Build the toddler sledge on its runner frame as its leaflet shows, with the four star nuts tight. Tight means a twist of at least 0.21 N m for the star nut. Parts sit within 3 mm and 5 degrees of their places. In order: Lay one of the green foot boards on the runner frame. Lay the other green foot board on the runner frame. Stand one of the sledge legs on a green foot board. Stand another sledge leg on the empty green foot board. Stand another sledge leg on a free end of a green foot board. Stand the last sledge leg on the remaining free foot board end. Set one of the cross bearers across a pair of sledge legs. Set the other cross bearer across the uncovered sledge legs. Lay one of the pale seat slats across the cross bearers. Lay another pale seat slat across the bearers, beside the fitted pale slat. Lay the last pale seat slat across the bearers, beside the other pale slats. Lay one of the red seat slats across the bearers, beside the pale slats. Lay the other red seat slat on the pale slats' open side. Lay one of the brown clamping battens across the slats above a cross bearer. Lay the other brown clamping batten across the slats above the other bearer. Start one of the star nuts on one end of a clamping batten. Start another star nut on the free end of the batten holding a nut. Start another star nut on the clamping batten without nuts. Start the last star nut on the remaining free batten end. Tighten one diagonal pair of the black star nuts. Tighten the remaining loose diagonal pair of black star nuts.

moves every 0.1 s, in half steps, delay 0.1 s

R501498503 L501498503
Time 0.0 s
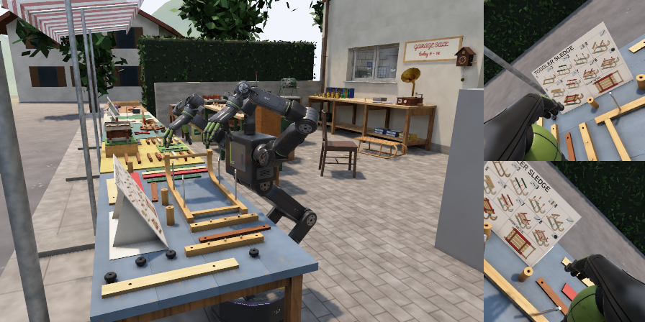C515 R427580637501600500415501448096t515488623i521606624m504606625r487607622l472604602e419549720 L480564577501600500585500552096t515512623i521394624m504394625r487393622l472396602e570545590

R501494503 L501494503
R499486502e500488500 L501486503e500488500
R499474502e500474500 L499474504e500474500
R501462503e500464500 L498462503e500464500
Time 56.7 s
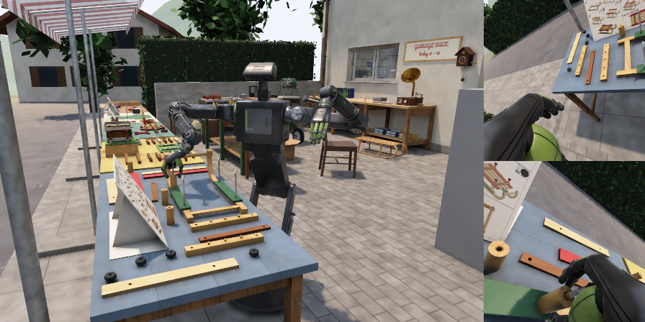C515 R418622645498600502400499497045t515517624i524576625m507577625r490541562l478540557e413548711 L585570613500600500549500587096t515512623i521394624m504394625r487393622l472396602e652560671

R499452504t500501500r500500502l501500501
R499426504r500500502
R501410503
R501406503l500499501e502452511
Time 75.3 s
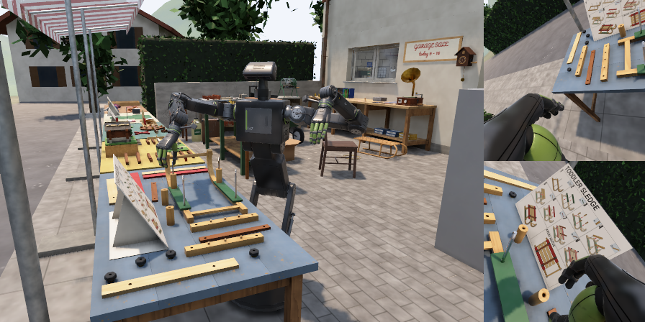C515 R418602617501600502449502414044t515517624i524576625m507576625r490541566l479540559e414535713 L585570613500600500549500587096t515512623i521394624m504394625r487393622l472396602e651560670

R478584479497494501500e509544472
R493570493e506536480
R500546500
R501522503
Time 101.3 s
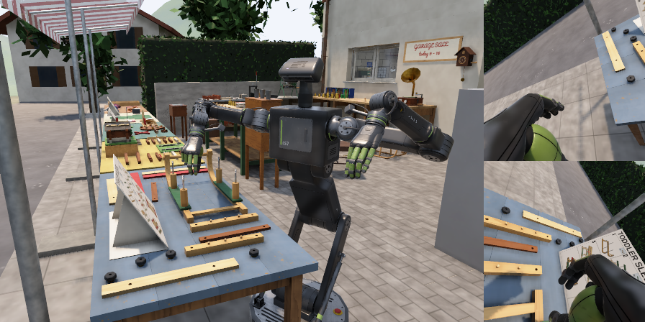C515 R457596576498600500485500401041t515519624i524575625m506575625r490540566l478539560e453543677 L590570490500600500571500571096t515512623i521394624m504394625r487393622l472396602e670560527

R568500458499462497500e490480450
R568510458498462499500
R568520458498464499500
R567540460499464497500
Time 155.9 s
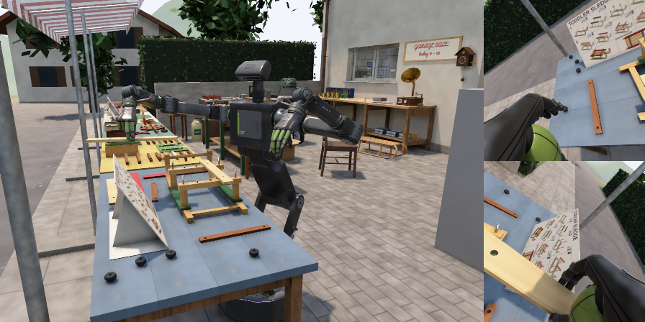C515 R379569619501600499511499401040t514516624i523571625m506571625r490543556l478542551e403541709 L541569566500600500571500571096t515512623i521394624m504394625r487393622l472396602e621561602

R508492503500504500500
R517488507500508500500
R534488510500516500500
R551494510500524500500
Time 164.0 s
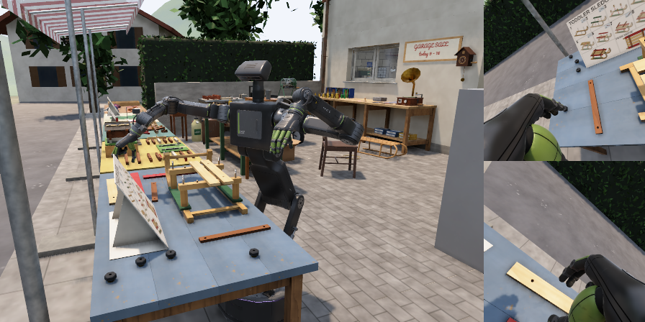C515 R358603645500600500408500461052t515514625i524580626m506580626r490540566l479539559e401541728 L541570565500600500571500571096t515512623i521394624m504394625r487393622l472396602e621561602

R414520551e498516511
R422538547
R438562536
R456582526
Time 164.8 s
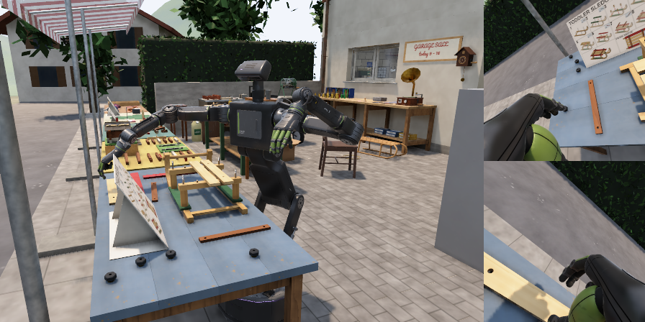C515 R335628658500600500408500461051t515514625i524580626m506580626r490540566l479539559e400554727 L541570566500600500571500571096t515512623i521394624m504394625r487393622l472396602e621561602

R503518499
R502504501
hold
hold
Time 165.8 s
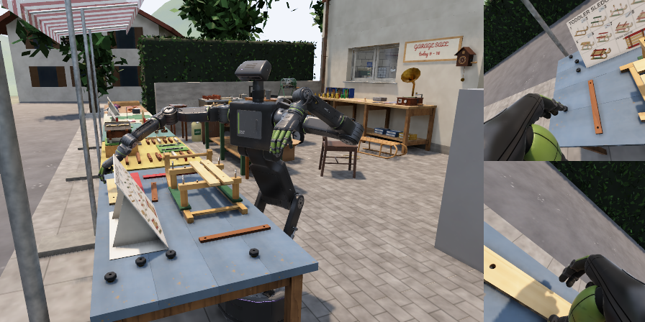C515 R335632658500600500408500461051t515514625i524580626m506580626r490540566l479539559e400556725 L541570566500600500571500571096t515512623i521394624m504394625r487393622l472396602e621561602

hold
R501510503500498500500t500498500i500502500m500502500
R499526502
R499544502
R499550502501500503500
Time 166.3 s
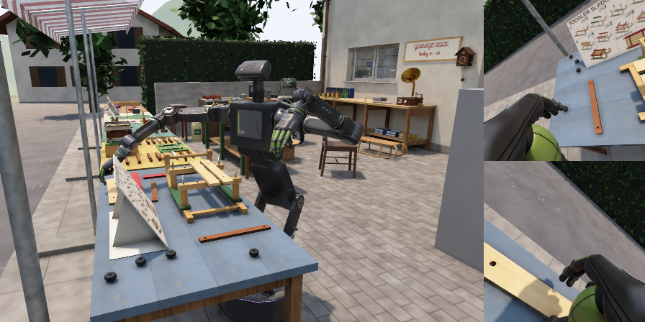C515 R335635658500600500408500460054t515512625i524581626m506581626r490540566l479539559e400557725 L541569566500600500571500571096t515512623i521394624m504394625r487393622l472396602e621561602

R501544503
R501528503
R502514501
hold
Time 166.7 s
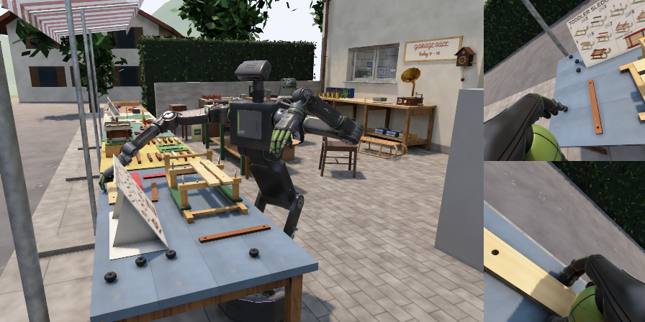C515 R334645658499600500408499460055t515512624i524582626m506582626r490540566l479539559e401562722 L541570565500600500571500571096t515512623i521394624m504394625r487393622l472396602e621561602

hold
Rt501500500
Rt501505500i500495500m500495500
hold
Ri500495500m500495500
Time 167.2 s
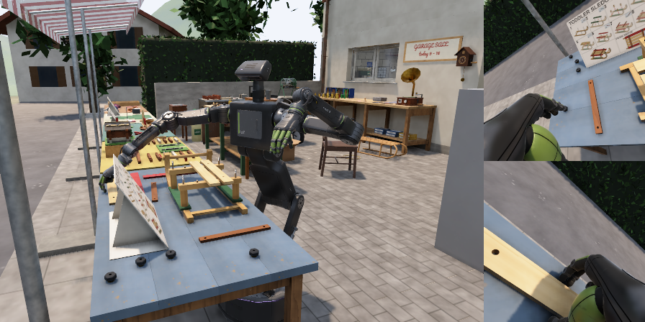C515 R334645658499600500408499460054t514512624i524581626m506581626r490540566l479539559e401563721 L541570566500600500571500571096t515512623i521394624m504394625r487393622l472396602e621561602

Rt501505500i500494500m500494500
Ri500494500
Rt501505500i500494500m500494500
Rt501501500i500498500m500499500
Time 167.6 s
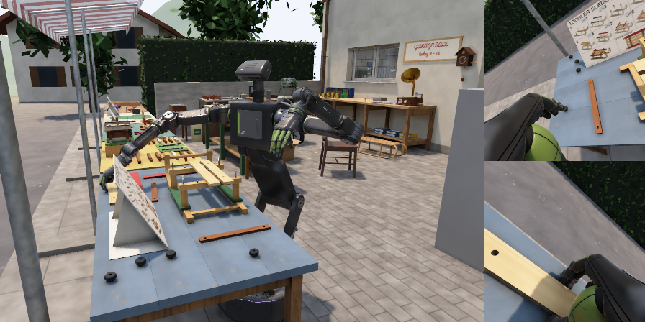C515 R335645658499600500408499460046t514513624i524574626m506574626r490540566l479539559e401563721 L541570566500600500571500571096t515512623i521394624m504394625r487393622l472396602e621560602

Rt502518498i499492498m500493498r500500499l500500499
Rt503534492i498484495m499486494r500500497l500500497
Rt505545485i498479493m499480492
R501500503m499482492r500500497l501500497
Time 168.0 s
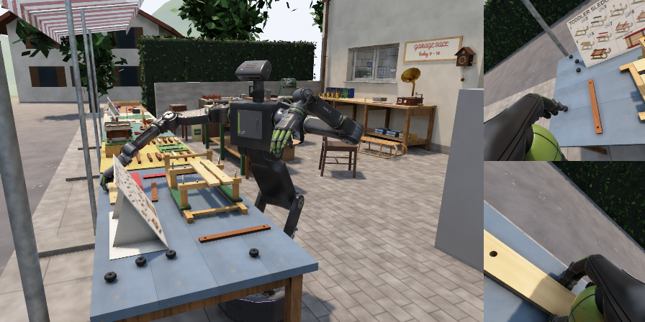C515 R335645658499600500408499460040t514515624i524570625m506570625r490540564l479539557e401563721 L542570566500600500571500571096t515512623i521394624m504394625r487393622l472396602e621560602

R501488503t505546484i497478493m500480492r500500497l501501498
R499468502t505545484l501501498
R499438502i497477493m499479492r500500497l500500498
R504412501e496456524
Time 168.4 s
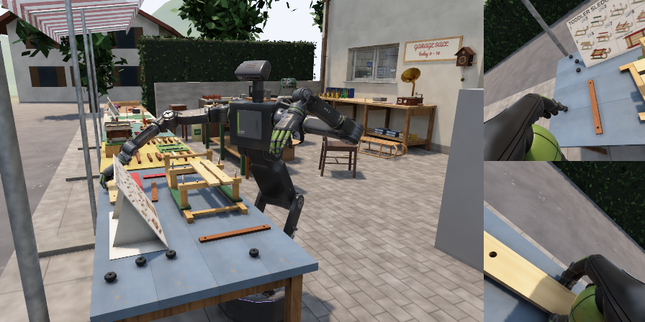C515 R334641658499600500408499460040t514516624i523570625m507570625r490540561l479540554e401561723 L541570565500600500571500571096t515512623i521394624m504394625r487393622l472396602e621560602

R512398500r500501497l500500498e499452528
R517394497e501452524
R526396493e504454527
R538400489r499501499l500501499e503460521
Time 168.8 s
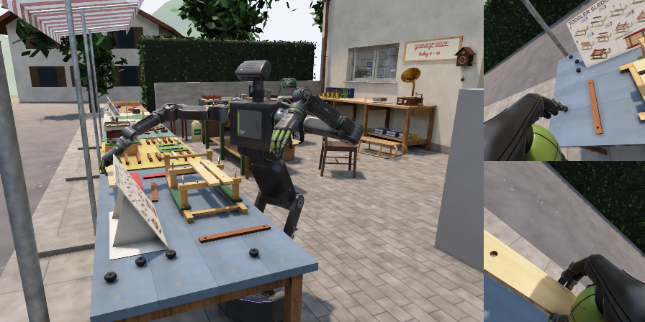C515 R336620657498600500408498460040t514516624i524571625m506571625r490541558l479540552e400551729 L541570566500600500571500571096t515512623i521394624m504394625r487393622l472396602e621561602

R553408485e504464519
R568420480e505466515
R581436474r500501499l500501499e505472511
R589450470e505474503
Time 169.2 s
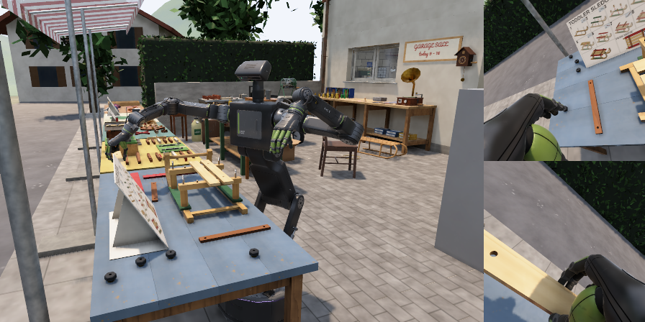C515 R348601653498600500408498460040t514516624i524571625m506571625r490541557l478541552e401543734 L541569566500600500571500571096t515512623i521394624m504394625r487393622l472396602e621560602

R595464469499502497500
R600476468
R603488467
R604496465
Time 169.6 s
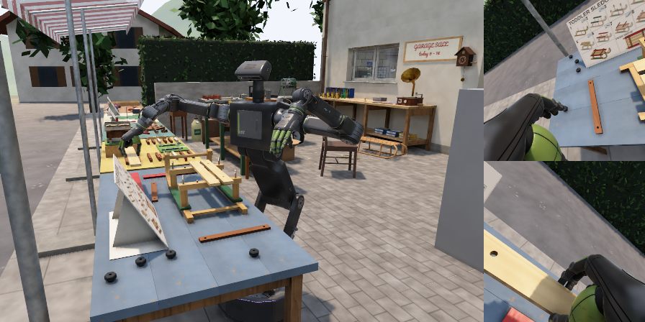C515 R369595647498600500408498461040t514516624i524571625m506571625r490542556l478542551e402539734 L541570566500600500571500571096t515512623i521394624m504394625r487393622l472396602e621560602

R601498466e503480459
R601498466
R603498467500502500500
R602498469
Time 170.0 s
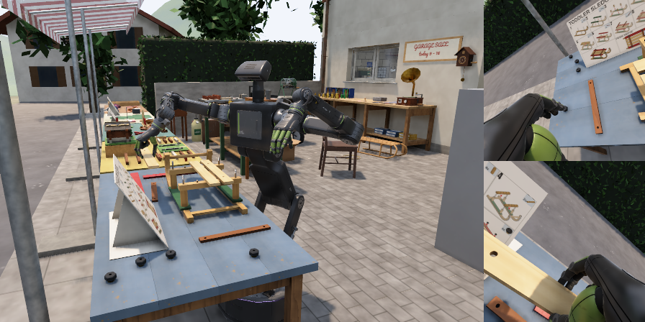C515 R391595639498600500408498461040t514516624i524571625m506571625r490542556l478542551e402535727 L541570565500600500571500571096t515512623i521394624m504394625r487393622l472396602e621560602

R600498468e512478434
R600498468
R600496468
R602498469
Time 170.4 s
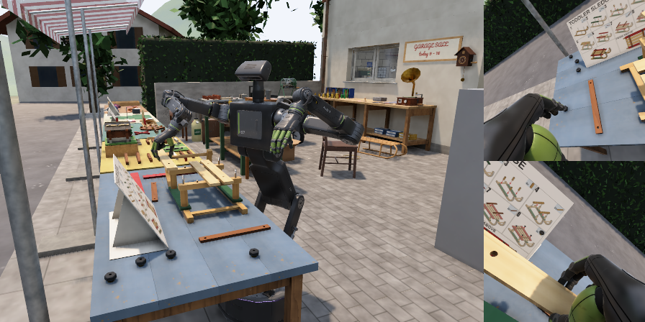C515 R413595631498600500408498462040t514516624i524571625m506571625r490542556l478542551e405532713 L541570565500600500571500571096t515512623i521394624m504394625r487393622l472396602e621560602

R601498470
R598500471501502498500e538486417
R585502472
R569508478
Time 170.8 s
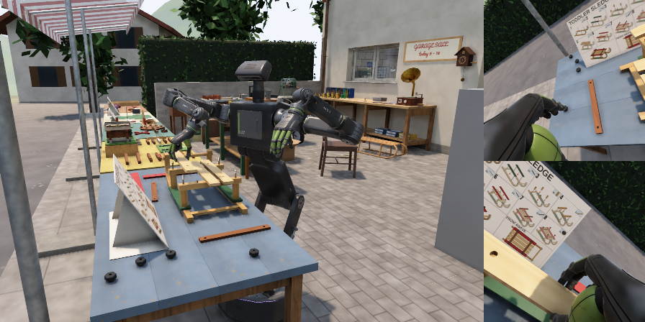C515 R434595624499600500407499463040t514516624i524571625m506571625r490542556l478542551e411529696 L542570565500600500571500571096t515512623i521394624m504394625r487393622l472396602e621560602

R544526488500500500500
R518538498
R503538502
R501530503
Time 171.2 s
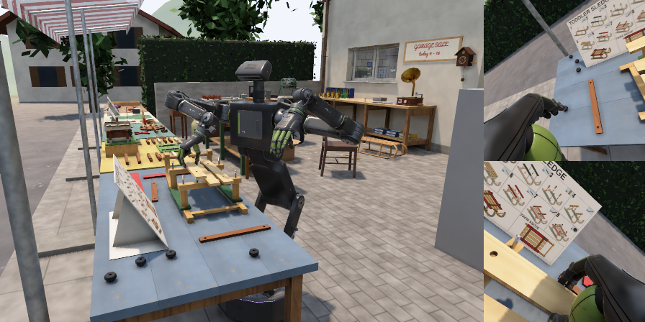C515 R442601622498600500407499463040t514516624i524570625m506571625r490542556l478542551e415532686 L542570565500600500571500571096t515512623i521394624m504394625r487393622l472396602e621560602

R501516503
R501504503
hold
hold
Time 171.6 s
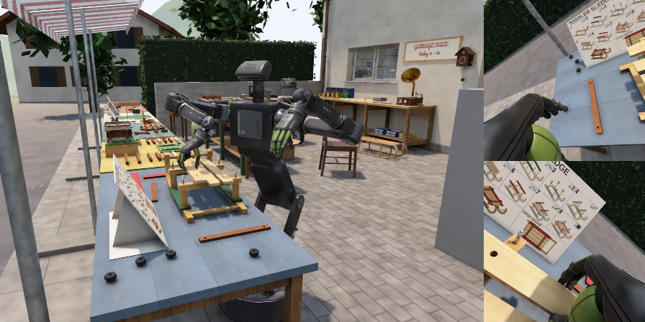C515 R442605622498600500407499463040t514516624i524570625m506571625r490542556l478542551e415534684 L542570565500600500571500571096t515512623i521394624m504394625r487393622l472396602e621560602

hold
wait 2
R497496505
hold
hold
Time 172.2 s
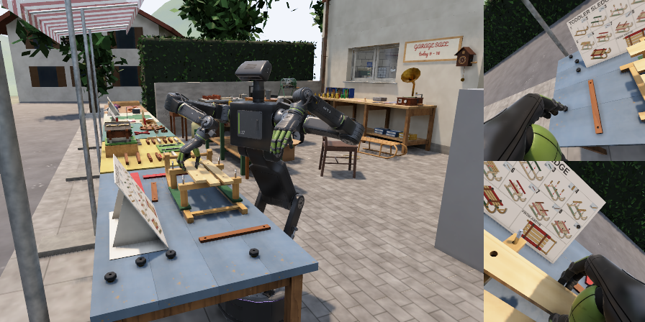C515 R442605622498600500407499463040t514516624i524571625m506571625r490542556l478542551e415534685 L542570565500600500571500571096t515512623i521394624m504394625r487393622l472396602e621560602

R501498503
hold
R501500503
R499504502
R499508502499500497500e501500498
R499508502
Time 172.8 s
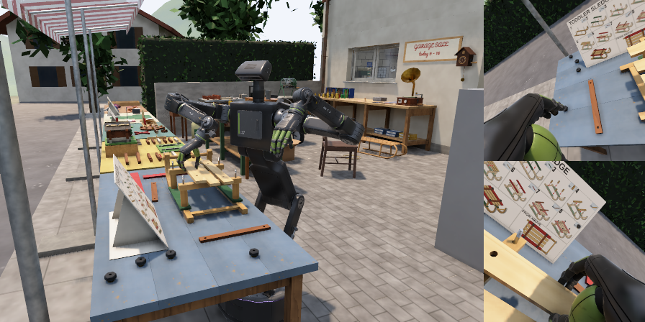C515 R442605622498600500407499463040t514516624i524570625m506571625r490542556l478542551e415535685 L542570565500600500571500571096t515512623i521394624m504394625r487393622l472396602e621560602

R499506502
R501506503
R501504503t504544484r500501500
R501504503
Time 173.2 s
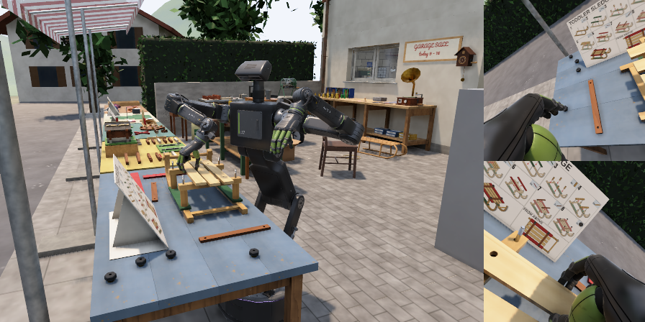C515 R442608622500600500407500463040t514516624i524571625m506571625r490542556l478542551e415535684 L542570565500600500571500571096t515512623i521394624m504394625r487393622l472396602e621560602

R501504503
R498504503
R498506503
R501508503
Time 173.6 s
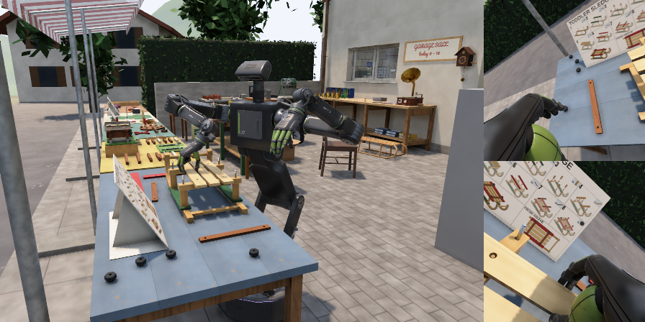C515 R442609622500600500407500463040t514516624i524570625m506571625r490543556l478542551e415536684 L542570565500600500571500571096t515512623i521394624m504394625r487393622l472396602e621560602

R501508503
R499504502498498499500
hold
hold
